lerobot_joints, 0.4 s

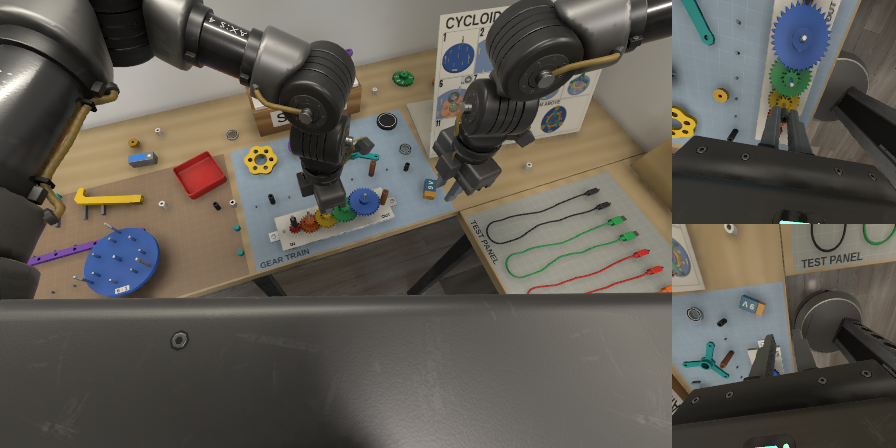R joints 104 31 -120 125 -64 -3 -113, 422 -221 121, 0 0 -100, -91 -41 0, 25. L joints 93 0 -111 108 -69 -3 124, 410 18 83, 0 0 -100, -95 -30 0, 12. Torso joints 779. Base. Camera 111 -1 632, 42 0 -91, -1 -100 0
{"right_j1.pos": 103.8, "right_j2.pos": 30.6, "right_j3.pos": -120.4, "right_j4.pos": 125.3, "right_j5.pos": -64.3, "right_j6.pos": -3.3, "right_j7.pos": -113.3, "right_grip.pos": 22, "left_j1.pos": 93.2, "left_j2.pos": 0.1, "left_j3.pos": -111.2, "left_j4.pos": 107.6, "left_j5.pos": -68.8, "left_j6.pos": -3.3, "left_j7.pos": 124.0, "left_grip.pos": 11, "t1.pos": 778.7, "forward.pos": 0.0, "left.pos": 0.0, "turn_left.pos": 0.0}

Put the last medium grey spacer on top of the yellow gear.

{"right_j1.pos": 103.8, "right_j2.pos": 30.6, "right_j3.pos": -120.4, "right_j4.pos": 125.4, "right_j5.pos": -64.3, "right_j6.pos": -3.3, "right_j7.pos": -113.2, "right_grip.pos": 22, "left_j1.pos": 90.5, "left_j2.pos": -0.2, "left_j3.pos": -112.7, "left_j4.pos": 105.5, "left_j5.pos": -67.8, "left_j6.pos": -5.5, "left_j7.pos": 122.2, "left_grip.pos": 0, "t1.pos": 778.7, "forward.pos": 0.0, "left.pos": 0.0, "turn_left.pos": 0.0}
